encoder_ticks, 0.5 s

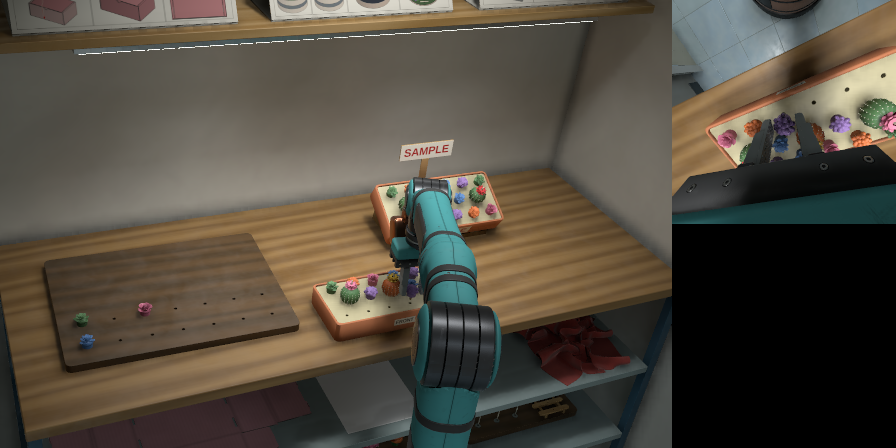R joints 15 1 102 0 77 -16, 639 -157 87, 0 0 -100, -1 100 0, 31. Base. Camera -756 440 1190, 81 -24 -54, -22 -97 10
2220,2057,3214,2046,2922,1872,31,0,0,2048

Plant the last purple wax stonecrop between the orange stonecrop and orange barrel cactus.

2220,2061,3226,2046,2905,1872,29,0,0,2048
